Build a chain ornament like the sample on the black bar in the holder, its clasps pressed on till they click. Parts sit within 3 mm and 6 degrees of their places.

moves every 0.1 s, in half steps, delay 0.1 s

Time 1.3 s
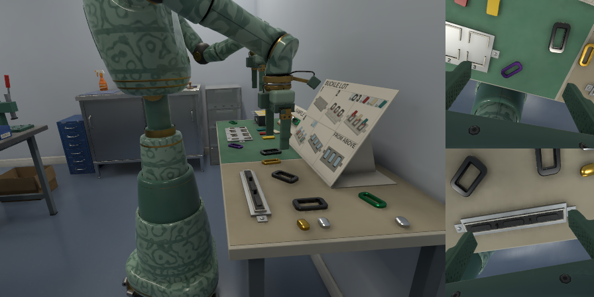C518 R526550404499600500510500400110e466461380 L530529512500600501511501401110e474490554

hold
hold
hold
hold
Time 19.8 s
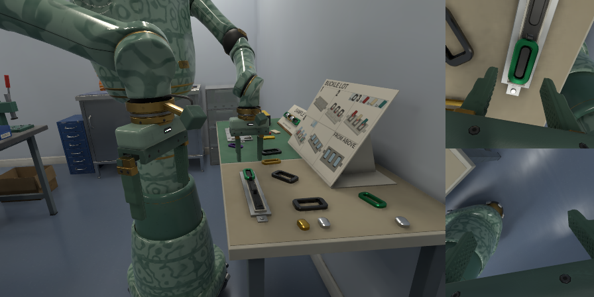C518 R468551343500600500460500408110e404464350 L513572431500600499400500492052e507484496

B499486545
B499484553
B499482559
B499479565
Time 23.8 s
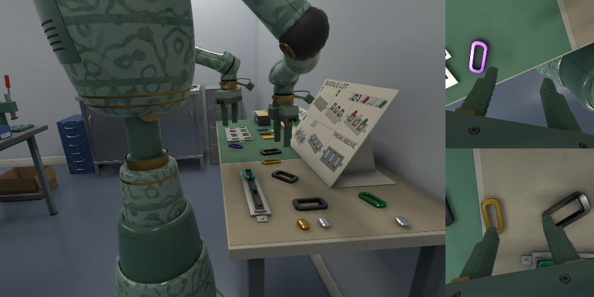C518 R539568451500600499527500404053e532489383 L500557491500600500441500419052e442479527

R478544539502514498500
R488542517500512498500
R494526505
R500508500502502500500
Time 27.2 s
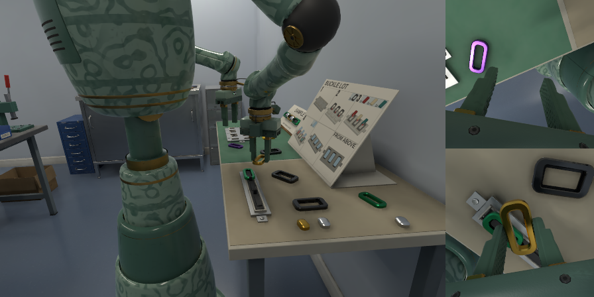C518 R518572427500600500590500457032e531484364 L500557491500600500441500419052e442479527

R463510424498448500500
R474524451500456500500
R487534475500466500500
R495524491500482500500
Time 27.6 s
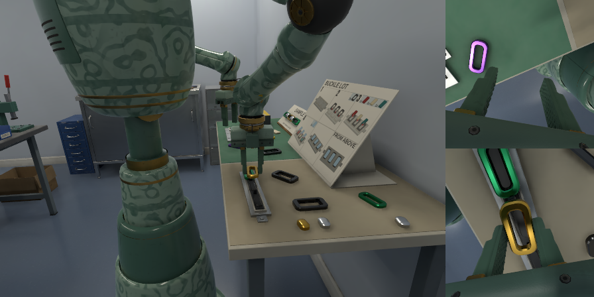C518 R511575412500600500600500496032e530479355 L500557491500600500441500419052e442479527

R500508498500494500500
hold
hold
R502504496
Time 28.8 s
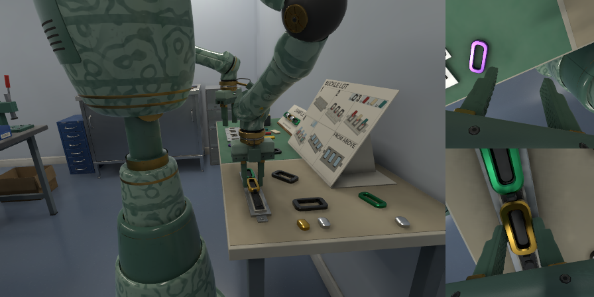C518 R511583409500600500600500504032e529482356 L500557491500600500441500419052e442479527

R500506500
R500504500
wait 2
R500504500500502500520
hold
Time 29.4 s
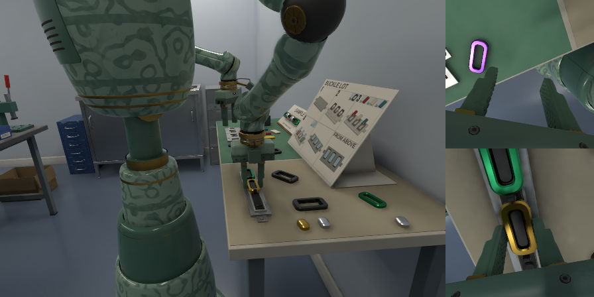C518 R511583409500600500600500504032e528482356 L500557491500600500441500419052e442479527

hold
hold
R498492500
R498476500
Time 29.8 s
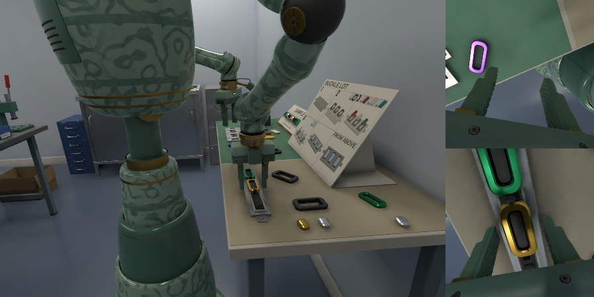C518 R511584409500600500600500503052e528482357 L500557491500600500441500419052e442479527

R506458497
R517444494
R539444487
R568456478
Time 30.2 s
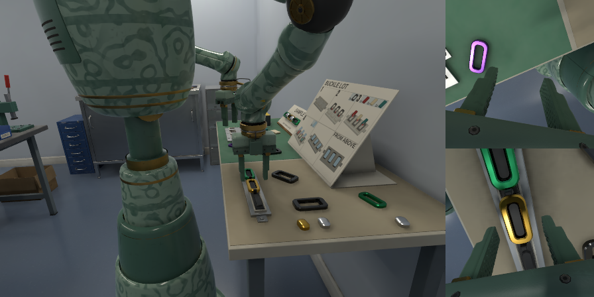C518 R513576409500600500600500503052e530477354 L500557491500600500441500419052e442479527

R588468474
R593476471500498502500
R595478471500494500500
R596480473500490500500
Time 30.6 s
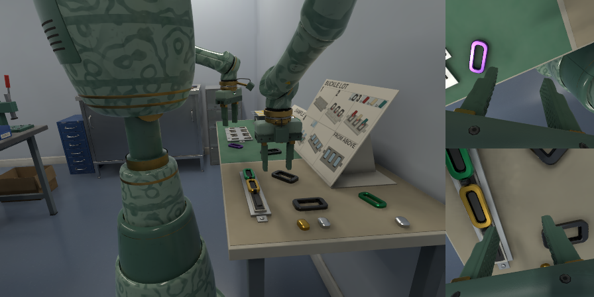C518 R529568404500600500600500504052e535466349 L500557491500600500441500419052e442479527

R594484473500486500500
R596488475500484500500
R596498475500484500500
R596508477500484498500
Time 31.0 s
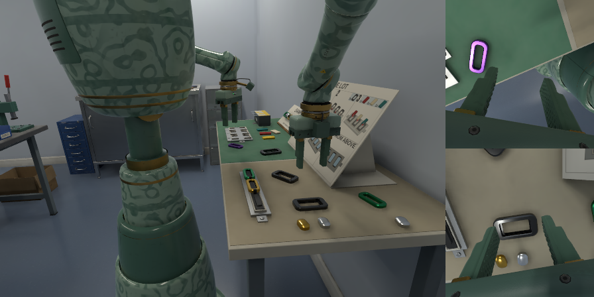C518 R550565398499600500599501513052e538459348 L500557491500600500441500419052e442479527

R596516477500484498500
R594520475500484498500
R588526478500486498500
R580532481500490498500
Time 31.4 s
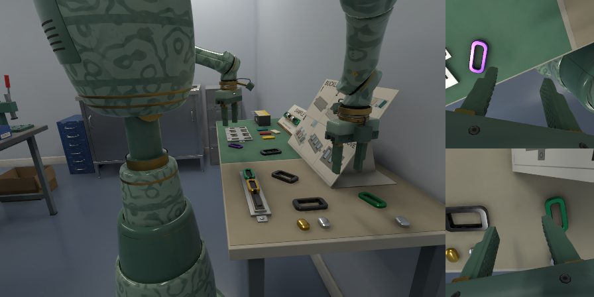C518 R571568393499600500597500525052e540462352 L500557491500600500441500419052e442479527

R559538485
R529544491498498498500
R507536495
R500518500
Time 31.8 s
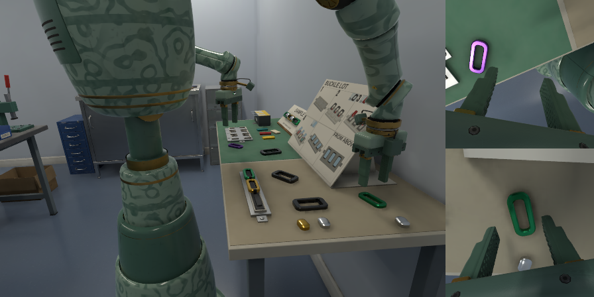C518 R584576390499600500596500529052e540471362 L500557491500600500441500419052e442479527

R498504500
hold
R498500498500500500500
hold
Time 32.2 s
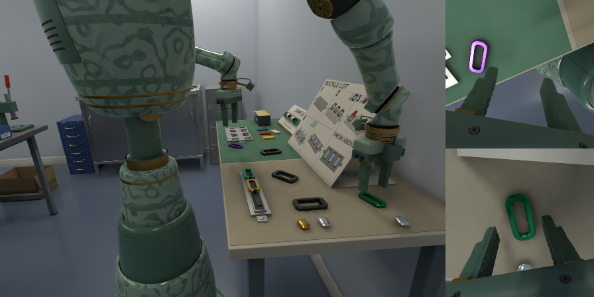C518 R584579390500600500596500529052e540473363 L500557491500600500441500419052e442479527

hold
R502514500500500500493
R502528498
R502532498
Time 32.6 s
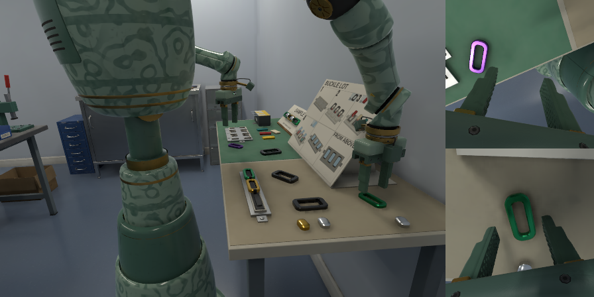C518 R584580390500600500596500529045e539474364 L500557491500600500441500419052e442479527

R502528498
R500522498
R498514500
R498508500
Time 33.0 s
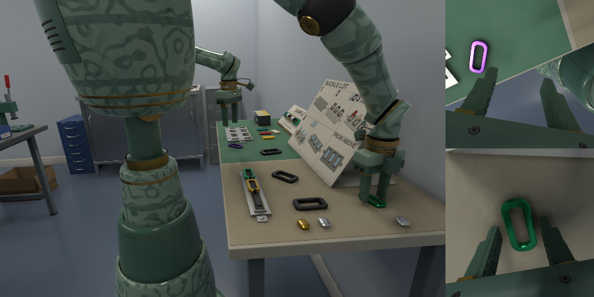C518 R584586390500600500596500529045e538479370 L500557491500600500441500419052e442479527

hold
hold
R500498500500500500478
hold
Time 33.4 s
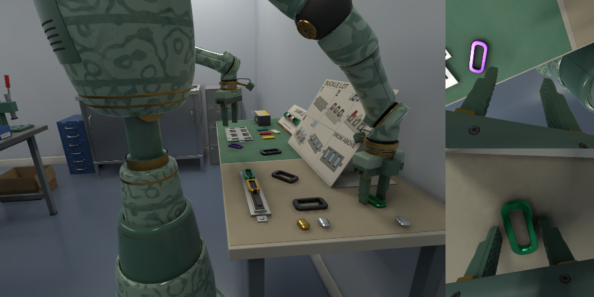C518 R584587390500600500596500529045e537480371 L500557491500600500441500419052e442479527

hold
hold
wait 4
R500498502
hold
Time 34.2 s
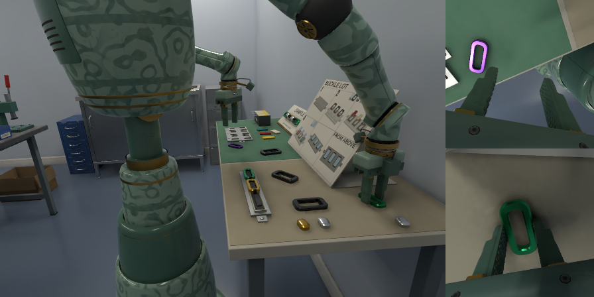C518 R584587390500600500596500529032e537480371 L500557491500600500441500419052e442479527

hold
hold
R498486500
R498468500e513468470
R494444499500504500500e519448452
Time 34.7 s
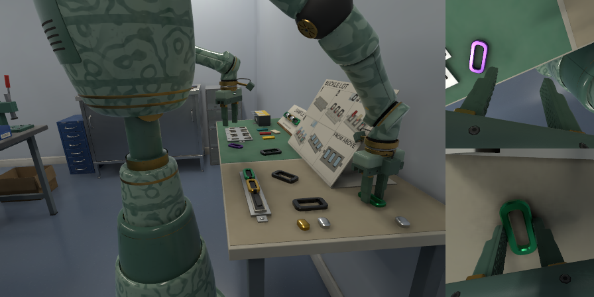C518 R584586390500600500596500529032e538479370 L500557491500600500441500419052e442479527

R482432500500506500500
R445444498500508502500
R409466500502510502500
R389486501502510502500
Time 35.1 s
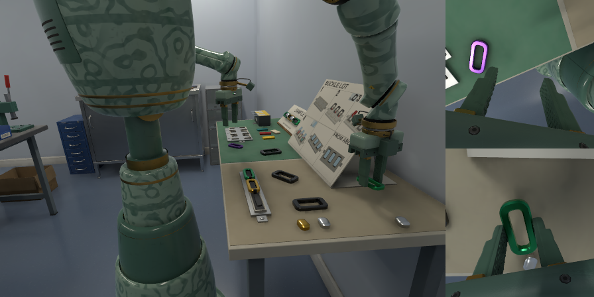C518 R579574390501600500597500525032e540467358 L500557491500600500441500419052e442479527

R388496503500510502500
R387500501500510502500
R390500503500508502500
R389500501500508502500
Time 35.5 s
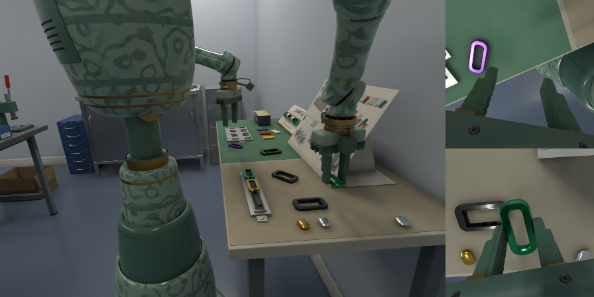C518 R556572390501600500598499518032e537461348 L500557491500600500441500419052e442479527

R389500501500510500500
R390500503500510500500
R392500502500510500500
R398504502500510502500
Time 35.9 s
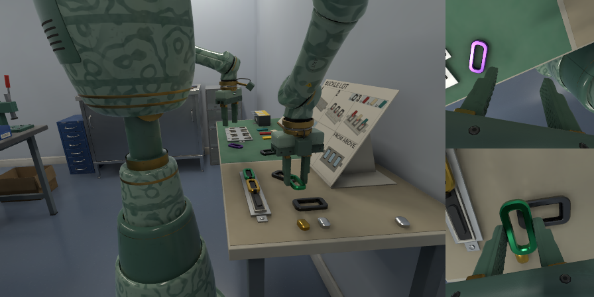C518 R532572390501600500599499512032e534461344 L500557491500600500441500419052e442479527

R410510502500508502500
R436522501500506500500
R464532500500504500500
R486524500
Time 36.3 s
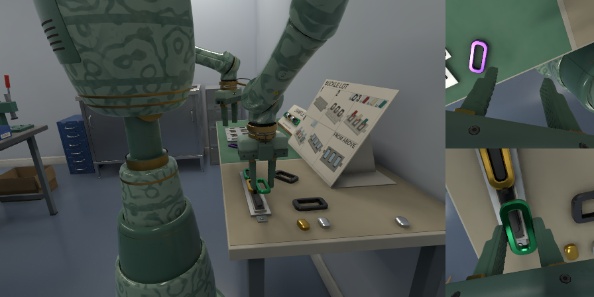C518 R513575390500600500600500505032e530467343 L500557491500600500441500419052e442479527

R496508498500502500500
hold
hold
R500510500
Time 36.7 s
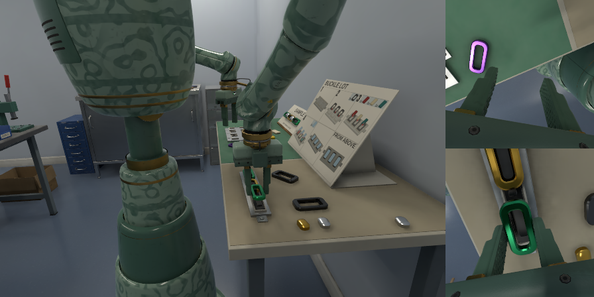C518 R512578390500600500600500504032e529470344 L500557491500600500441500419052e442479527

R502520500
R502520500
R500514500
R498510500
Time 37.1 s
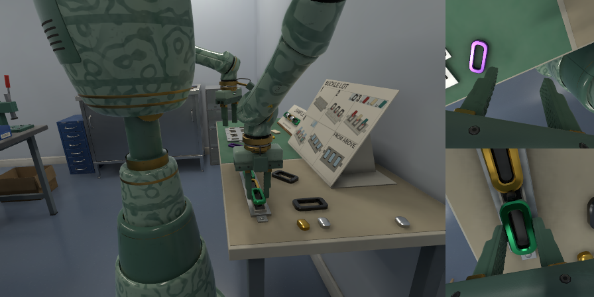C518 R512581390500600500600500504032e528472345 L500557491500600500441500419052e442479527

R500508500
R500508498
R500508498
hold
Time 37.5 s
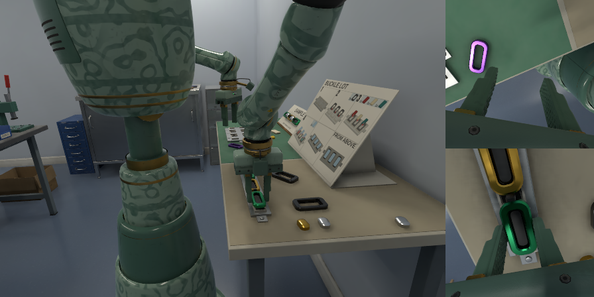C518 R512583390500600500600500504032e528473346 L500557491500600500441500419052e442479527

hold
R500504500500500500520
hold
hold
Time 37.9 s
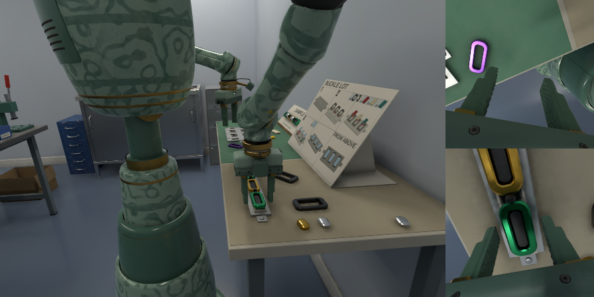C518 R512584390500600500600500504052e527473346 L500557491500600500441500419052e442479527

hold
R498496500
R500484500
R502468498
R513450492500502500500
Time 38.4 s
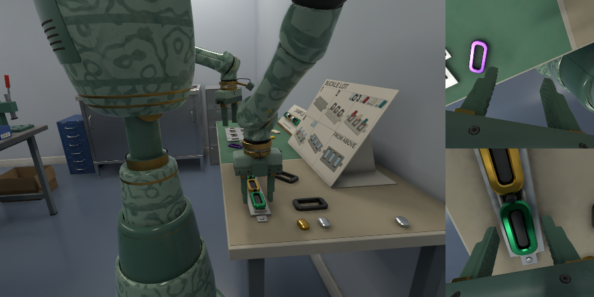C518 R512583390500600500600500504052e528473345 L500557491500600500441500419052e442479527

R528442483500504500490
R556460465500506500500
R581484450500506500500
R594498441500506500500
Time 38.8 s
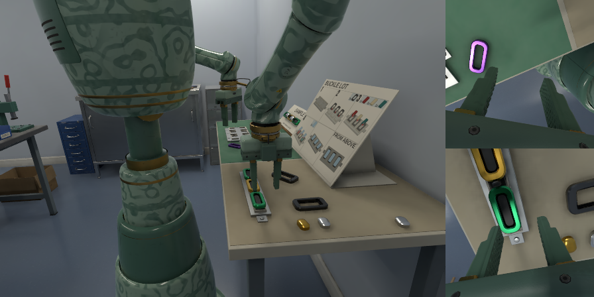C518 R518573386500600500600500501042e531462341 L500557491500600500441500419052e442479527

R592500441
R586502446500504500500
R575506453500506500500
R551524468
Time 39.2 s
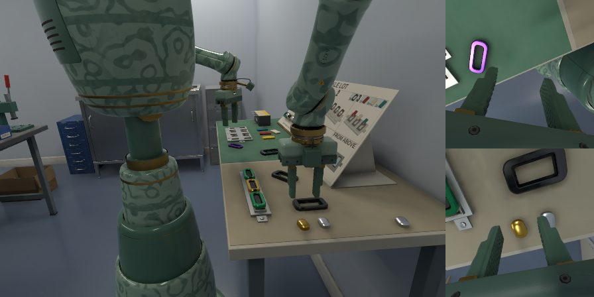C518 R538573374500600500600500498042e533454339 L500557491500600500441500419052e442479527

R526536485500504500500
R507526495
hold
R498502500
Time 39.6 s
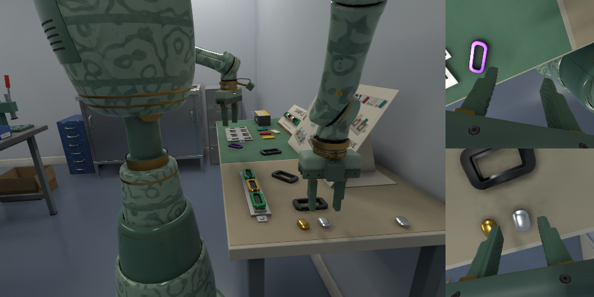C518 R545579370500600500600500495042e533458341 L500557491500600500441500419052e442479527

R498500500
hold
hold
R500514496500498500492
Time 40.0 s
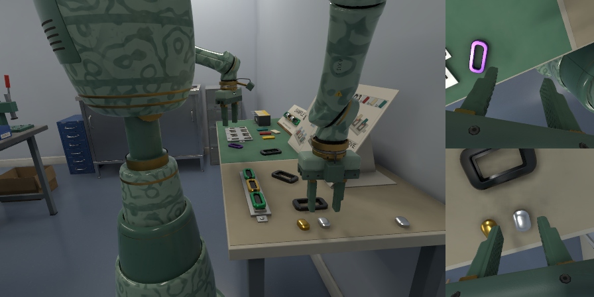C518 R545579370500600500600500495042e533458341 L500557491500600500441500419052e442479527

R501528494500496500500
R501532494500496500500
R502528496
R500520498
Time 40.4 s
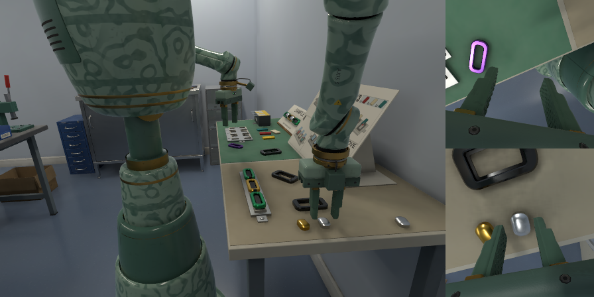C518 R546584369500600500600500497034e533462343 L500557491500600500441500419052e442479527

R498514500
hold
hold
hold
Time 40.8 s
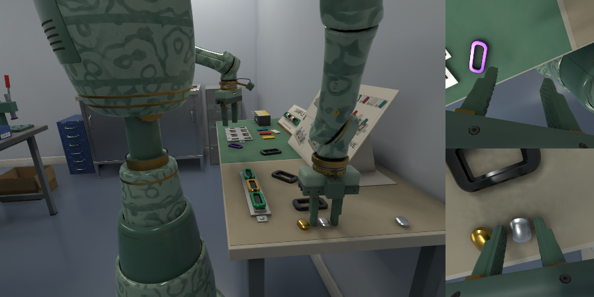C518 R545587369500600500600500497034e532465344 L500557491500600500441500419052e442479527

R500500500500500500487
hold
hold
R500498500
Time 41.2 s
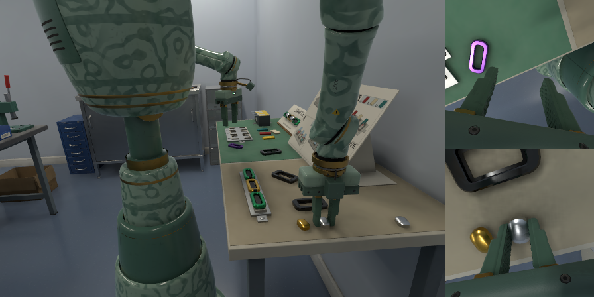C518 R545587369500600500600500497022e532465344 L500557491500600500441500419052e442479527

R500498500500500500490
hold
hold
hold
R500486500
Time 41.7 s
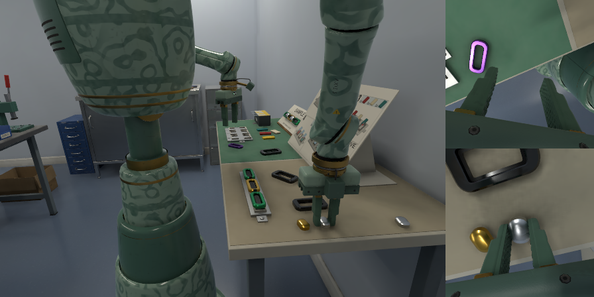C518 R546587369500600500600500497022e532465344 L500557491500600500441500419052e442479527

R500468500
R496446502500498500500
R487432510
R463446532500496500500
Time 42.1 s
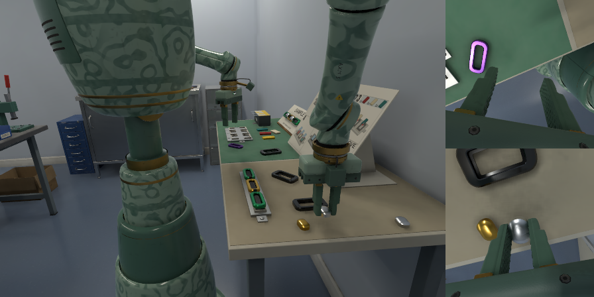C518 R545579369500600500600500498022e533459342 L500557491500600500441500419052e442479527

R440468555
R425488569500496500500
R424496571e500530514
R424500571502498500500
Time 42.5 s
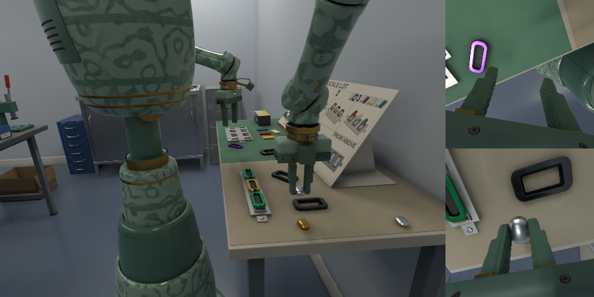C518 R532573381500600500600500501022e533456340 L500557491500600500441500419052e442479527

R424500573502496502500
R425502569500496502500
R434506560
R454518541500498500500
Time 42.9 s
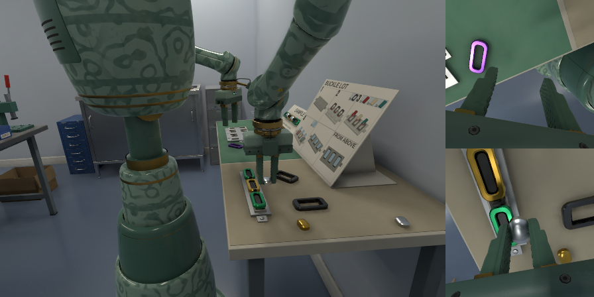C518 R516573395500600500600500503022e532466344 L500557491500600500441500419052e442479526

R474530523
R489522507
hold
R500500500
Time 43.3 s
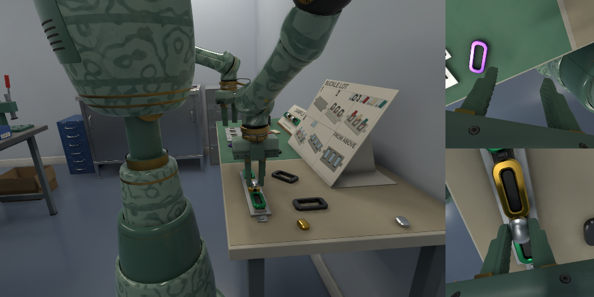C518 R511577400500600500600500503022e529474348 L500557491500600500441500419052e442479527

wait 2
R500504500498498502500
R500510500496498502500
R500510500
R498508500
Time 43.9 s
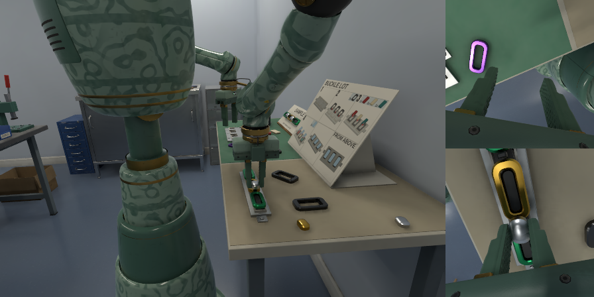C518 R511579400499600499600501504022e529475349 L500557491500600500441500419052e442479527

R498506500
R500506500
R500508500
R500508500
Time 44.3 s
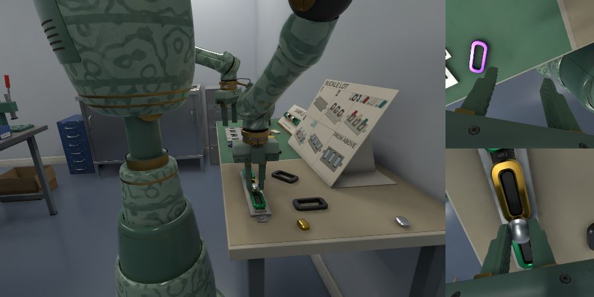C518 R511580400499600499600502504022e529476350 L500557491500600500441500419052e442479527

hold
hold
R500508500
R500514500
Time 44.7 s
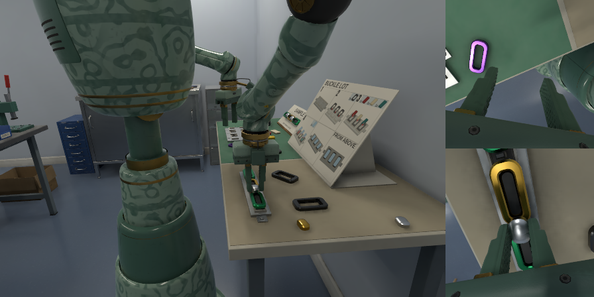C518 R511581400498600499600502504022e529476350 L500557491500600500441500419052e442479527

R500518498
R500520500
hold
hold
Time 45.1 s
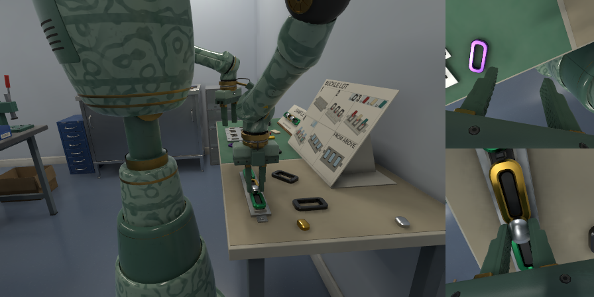C518 R511581400499600499600501504022e529477350 L500557491500600500441500419052e442479526

R498512498
R498504498
R498498498
R498494500
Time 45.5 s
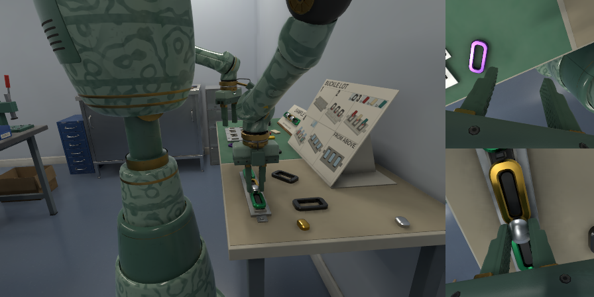C518 R511581400499600499600501504022e528477350 L500557491500600500441500419052e442479526

R500494500
hold
R500498500
hold
hold
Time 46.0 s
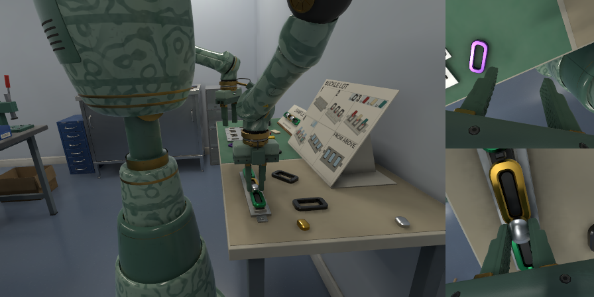C518 R511581400499600499600502504022e529476350 L500557491500600500441500419052e442479527

R500502500
R500506500500500500520
hold
hold
hold
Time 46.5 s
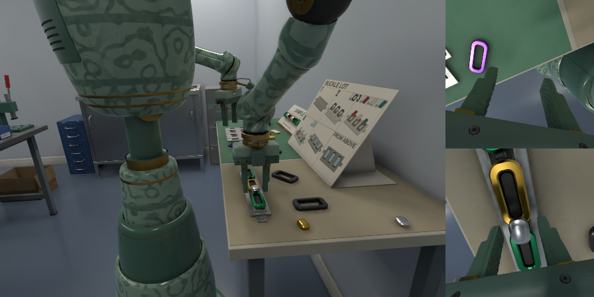C518 R511582400498600499600502504042e528477350 L500557491500600500441500419052e442479527

R500498500
R500484500
R502470500
R519460492500502500500
R540460481500506500500
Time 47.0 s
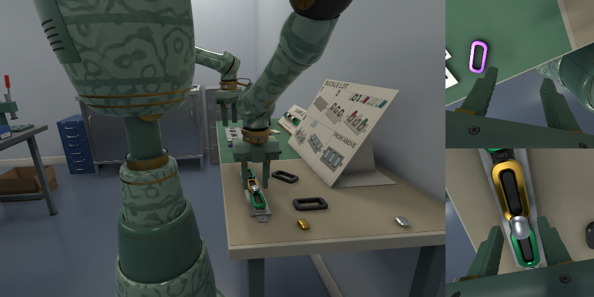C518 R512578400499600499600501504042e529475349 L500557491500600500441500419052e442479527

R565474470500508500500
R584488460500508500500
R590496457500506500500
R594498457500508500500
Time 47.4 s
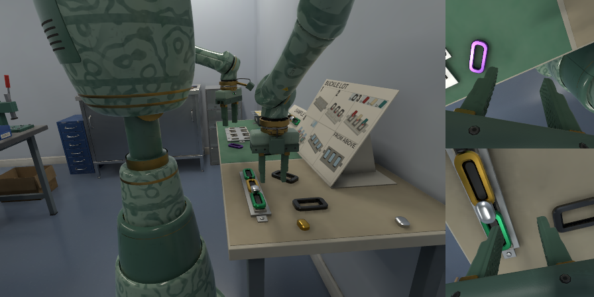C518 R525573394499600499600501499042e533465345 L500557491500600500441500419052e442479527

R594500459502508498500
R592500459502508498500
R592498457500508500500
R594498457500508500500
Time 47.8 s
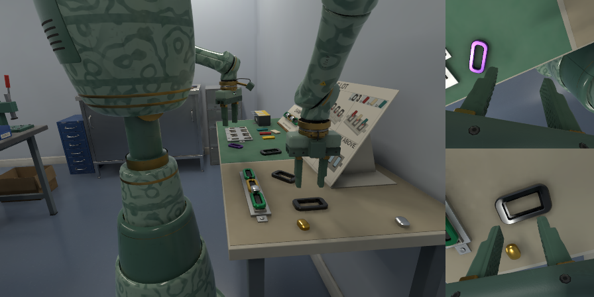C518 R545573385499600500600501494042e535459344 L500557491500600500441500419052e442479527

R592498457500506498500
R592498457500506498500
R592500459500508498500
R592500459500508498500
